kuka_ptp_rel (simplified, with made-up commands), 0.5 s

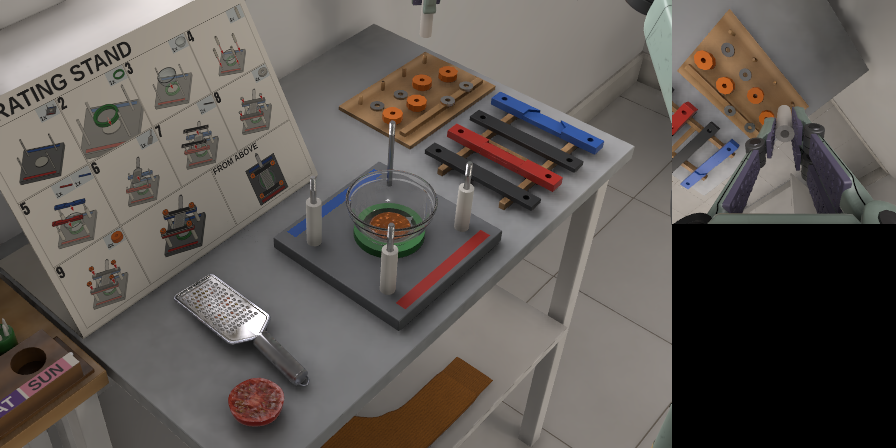R joints 35 104 -82 63 -81 104 -36, 849 -30 141, 0 0 -100, 91 -41 0, 17. Torso joints 584. Base. Camera -204 772 882, 63 -38 -68, -51 -86 0

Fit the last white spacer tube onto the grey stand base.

PTP_REL {A1 2.37, A2 4.66, A3 5.74, A4 14.56, A5 7.26, A6 3.19, A7 14.95}
GRIP(0.4)
